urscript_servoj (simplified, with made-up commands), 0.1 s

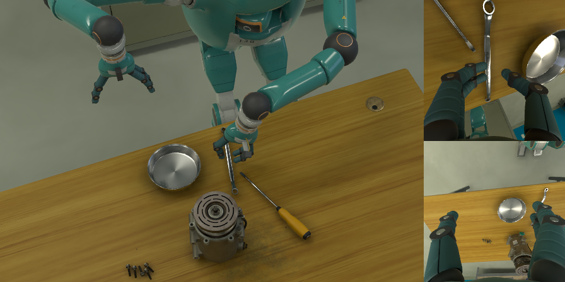R joints -56 102 108 106 -68 108 115, 357 -452 273, 0 0 -100, 0 100 0, 126, tips 0 -75 146, 12 74 147, -12 74 147. L joints 113 11 -69 61 -91 77 -27, 497 -209 59, -7 -30 -95, -15 -94 31, 24, tips 0 21 145, 12 -20 147, -12 -21 147. Torso joints 372. Camera 1522 -479 1729, -54 12 -83, 28 96 -4
right: servoj([-0.9859, 1.7798, 1.8774, 1.8504, -1.1933, 1.8811, 2.0128])
right: rq_move(0)
right: set_thumb([0.000, -0.075, 0.146])
right: set_index([0.012, 0.074, 0.147])
right: set_middle([-0.012, 0.074, 0.147])
left: servoj([1.9639, 0.1963, -1.1965, 1.0655, -1.5837, 1.3385, -0.4777])
left: rq_move(206)
left: set_thumb([0.000, 0.021, 0.145])
left: set_index([0.012, -0.020, 0.147])
left: set_middle([-0.012, -0.021, 0.147])
set_torso([0.372])

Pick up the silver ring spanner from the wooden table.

left: servoj([1.9569, 0.1956, -1.2009, 1.0656, -1.5895, 1.3312, -0.4790])
left: set_index([0.012, -0.020, 0.146])
left: set_middle([-0.012, -0.020, 0.147])
